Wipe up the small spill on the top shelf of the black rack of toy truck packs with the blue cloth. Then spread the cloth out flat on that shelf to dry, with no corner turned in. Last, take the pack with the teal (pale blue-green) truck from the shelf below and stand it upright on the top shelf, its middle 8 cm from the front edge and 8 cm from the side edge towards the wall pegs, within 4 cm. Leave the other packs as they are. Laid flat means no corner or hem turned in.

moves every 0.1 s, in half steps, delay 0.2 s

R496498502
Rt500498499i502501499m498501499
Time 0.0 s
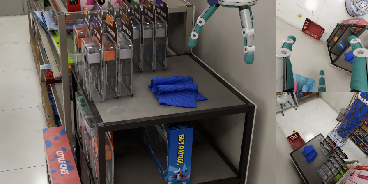C525 R552576477499600500471500596142t500418647i571541647m429541647e493476464

Rt500490495i509505495m491505495
Rt500481488i517510489m483510489
Rt500476483i521512484m479512484
Rt500481485i517510486m483510486
Rt500491491
Rt500498497
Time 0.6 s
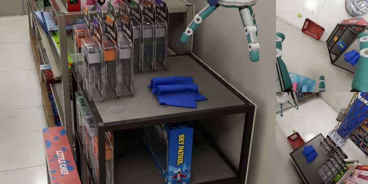C525 R552576477499600500471500596142t500393630i591553633m409553633e493476464

hold
Rt500501501i499500501m501499501
R499504526500500502500t500512510i488493508m512493508
R500516566498502504500
R502528604498502508500t500512509i490494506m510494507
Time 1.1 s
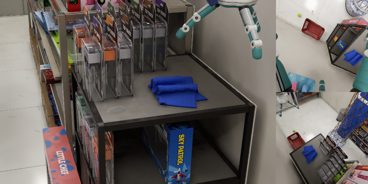C525 R552576478499600500471500596142t500394630i592554631m408553631e494476465

R501536626496502510500t500513509i491495507m509495508
R501538630496504510500t500512508i491495508m509495508
R501540630496504510500t500511507i491495507m511494508
R499540632496504512500t500509504i489494506m513492505
R501540632496502512500t500508502i489493504m513492503
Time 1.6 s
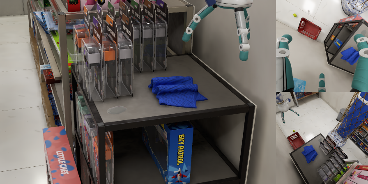C525 R553582497494600499473500596142t500413644i578545642m422545642e500479478

R501538628496502510500t500506501i491494502m509495501
R501536622496502508500t500504500m505498500
R500532608496504508500t500504500i496498500m503498500
R498528590t500502500i496498500
R500522570498502506500t500502500m501499500
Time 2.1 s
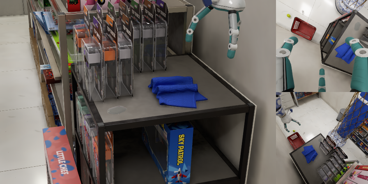C525 R554590524485599496475500597131t500425647i564537647m438536647e508493502

R497520558t500503500
R501516554498502504500t500502500m501500500
R497514548t500506501i491495502m510495502
R497510538498500502500t500501500i499500500m501500500
Rt500506500i492495501m508495501
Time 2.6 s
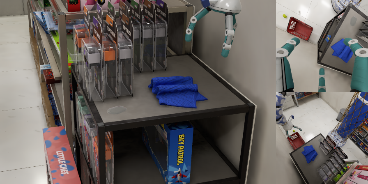C525 R554594537482598496476500597122t500429647i559534647m441534647e509503515

Rt500499499i504502499m495502499
hold
hold
hold
hold
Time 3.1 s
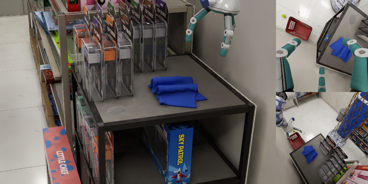C525 R554595539481598495476500597122t500430647i559534647m440534647e509505518

hold
R494496502
R492496502
hold
R492496500
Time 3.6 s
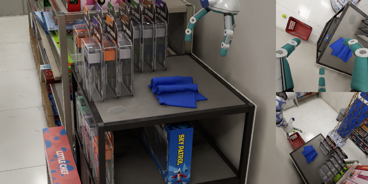C525 R554595539481598495476500597124t500430647i561535647m439535647e509505519

hold
hold
hold
hold
hold
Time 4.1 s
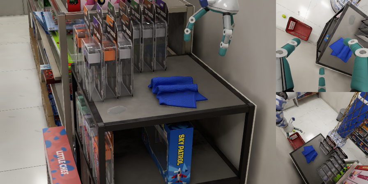C525 R553595539481598495476501597124t500430647i561535647m439535647e508504518

R498498504
R498500506500502500500
R498502510502504498500
R500504514
R500506516504506498500
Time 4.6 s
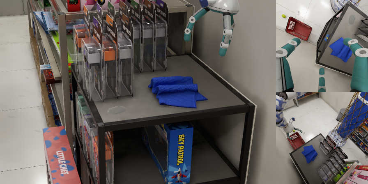C525 R554595540481598495477500597124t500430647i561535647m439535647e508505518

R501508522506506496500
R503510526508508496500e496532506
R503514528508510496500e494538510
R505516532508510494500
R503520536508512494500
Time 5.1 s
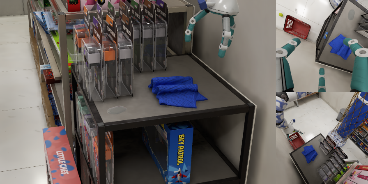C525 R555597543483599499481497598124t500430647i561535647m439535647e508508519

R505522534510512494500e490538510
R507520534510514492500
R507522534510514492500
R505526532510516492500e484548508
R503530532510516492500e480552510
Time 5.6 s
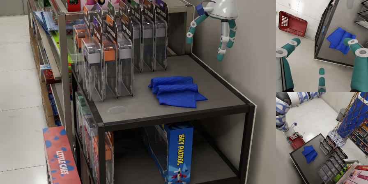C525 R557601551487599508490491599124t500430647i561535647m439535647e505518521

R503528532510518490500e476560509
R505524528510518490500e474554505
R499528524508518490500
R500530520508518488500
R500526520506518488500
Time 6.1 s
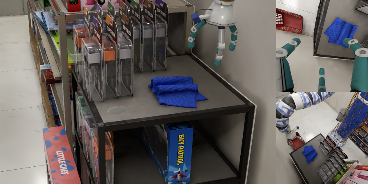C525 R558608556494599515501485599124t500430647i561535647m439535647e501529523

R496526516506516488500
R494524516506516486500
R492520514506516486500
R490518512504514484500
R488516510504512484500
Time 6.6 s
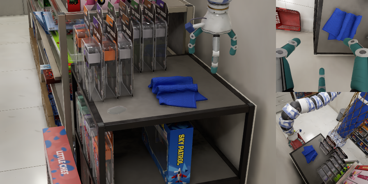C525 R558612560503598519509480598124t500430647i561535647m439535647e495538523

R484514508502512484500
R482508508502510484500
R476506509500508484500
R476498511500506482500
R472496513500504482500e457538477
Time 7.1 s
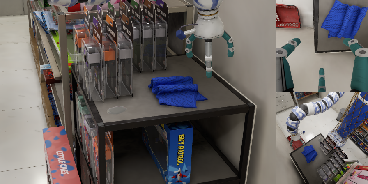C525 R556615561515596521515476596124t500430647i561535647m439535647e483552524

R470496513500502482500
R468486519500500482500
R461478525498498480500
R455476529498496480500
R455478529498496482500e456520483
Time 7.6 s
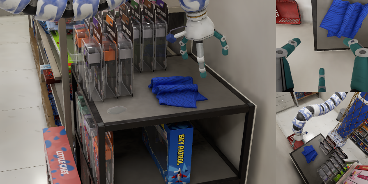C525 R551615563526594521515475596124t500430647i561535647m439535647e473560520

R455482527498496484500e460516481
R453484531498494486500e462512481
R453484531498492486500e464514485
R455484531498492488500e464512487
R453484531500490488500e468512489
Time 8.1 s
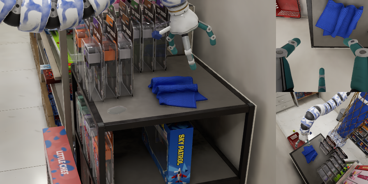C525 R544612568535591521509474596124t500430647i561535647m439535647e466563518

R453486529498490490500e470510491
R455488529500492490500e474508491
R459488527498492492500
R463488525500492492500
R466492521
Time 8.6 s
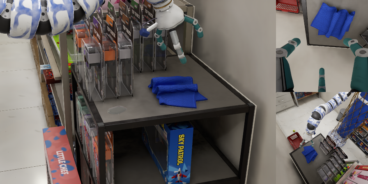C525 R535608575542588523501475597124t500430647i561535647m439535647e459565516

R470494519500494496500e486502496
R476496515e490500496
R482494512498496496500
hold
R494496504500498498500
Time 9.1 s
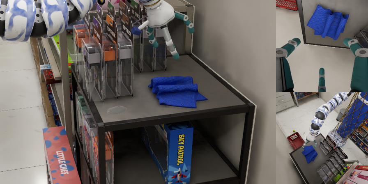C525 R530608578543587524496475597124t500430647i561535647m439535647e456566515

R496496504
hold
hold
hold
hold
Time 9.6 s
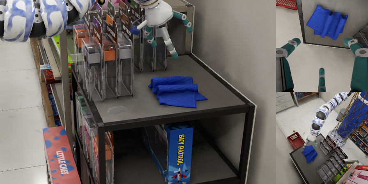C525 R529607578544587525495475597124t500430647i561535647m439535647e455566515

hold
hold
R500498502
hold
hold
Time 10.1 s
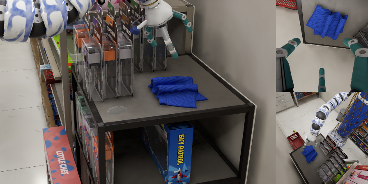C525 R529607578544587525495475597124t500430647i561535647m439535647e455566515

hold
hold
R496504500
R496516500e502516500
R496534502e500534500
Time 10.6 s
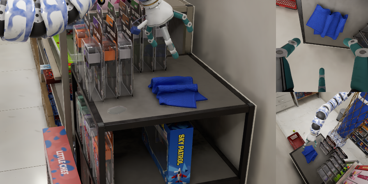C525 R529607578544587525495475597124t500430647i561535647m439535647e456566515

R498554502e500550500
R498562502e498558502
R498560502e500556502
R498554502e500554502
R498548502e502552500
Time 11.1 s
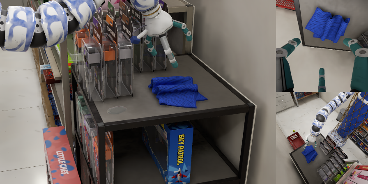C525 R529616578543587525495475597124t500430647i561535647m439535647e455572515

R498550500e502554500
R498552500e502554500
R498546500e502550502
R498530502e504538502
hold
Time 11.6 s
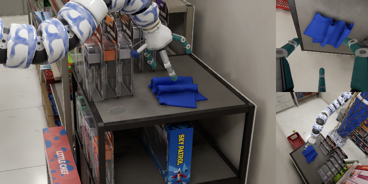C525 R529627578543587525495475597124t500430647i561535647m439535647e455585515

hold
hold
hold
R516518514500500502500
R535538525
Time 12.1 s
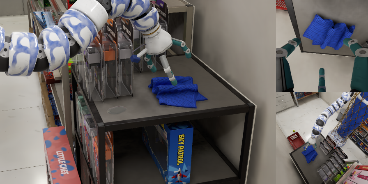C525 R529629578544587525495475597124t500430647i561535647m439535647e456588515

R553554537500502504500
R561562539500502504500
R561564539500502506500
R559558537500502504500
R541542527
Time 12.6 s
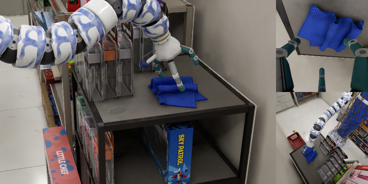C525 R539639585541588525497474597124t500430647i561535647m439535647e460587524

R520526516
R508508508
hold
hold
hold
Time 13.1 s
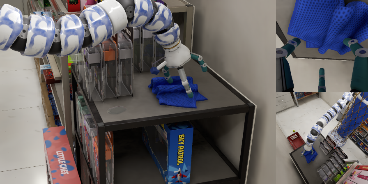C525 R545644588540588524498475597124t500430647i561535647m439535647e463586531

R498512500
R498524500498500502500
R498534500
R498534502
R498526502
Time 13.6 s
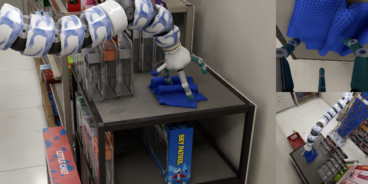C525 R545647588540589524498475597124t500430647i561535647m439535647e463586531

hold
hold
hold
R494506490502486498500
R489504478504470494500i501500500
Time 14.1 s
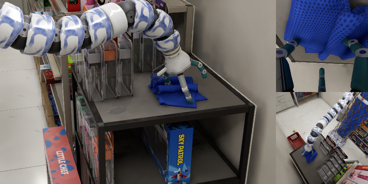C525 R545650588539589523498476597124t500430646i561535647m439535647e463587533

R485502468506460492500
R483502462508454490500
R485502462510452492500t500497500
R487502458510450494500
R487502454508450496500t500497500
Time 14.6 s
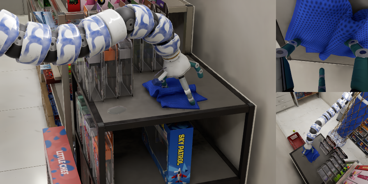C525 R543650584536586535474474593123t500431647i560536647m439535647e463591521

R489502456508454498500t500493500i505500500m497502500
R495496468512470506500t500492499i505500499
R500492484516488516500t500489498i508502499m496503500
R506490496515502522500t500489498i507502499m497502500
R508490502513510522500t500489498i503503500m497502500
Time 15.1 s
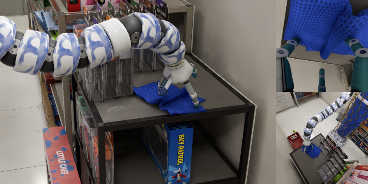C525 R541649577527584546452470583130t500428647i564536646m436536647e465593511

R508494508508514516500t500490498i501502501m496502500
R508498510504518510500i501502501m496502500
R510502514502518506500i503502500m496503499
R512504514500520502500t500495498i503502499m496503499
R512504516500520502500t500495497i504502498m496503498
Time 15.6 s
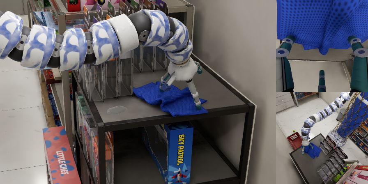C525 R543646579523584549463461584142t500417645i571541646m429541646e469590512

R512506516498520500500i503502498m497502498
R512506518498520500500t500494497i504503497m496502497
R512506518498520500500t500498499i502501498m498501498
R512506518500520500500t500495496i505503496m494503496
R512506518500520500500t500498498i503502498m497502498
